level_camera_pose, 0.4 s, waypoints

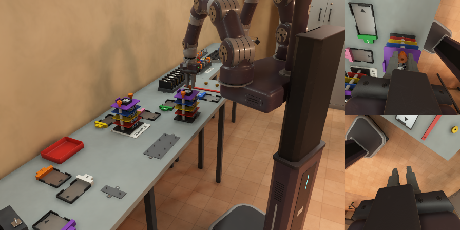R 363 537 1580, 0 100 0, -20 0 98, 21. L 74 585 1428, 0 100 -1, 86 0 -50, 23. Base. Camera 1604, -2 47 88, 100 4 0
R591634645500600500480500598021 L518646607500600499586500450023 B500500500

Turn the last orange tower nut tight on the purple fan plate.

L518647607500600500586500450038
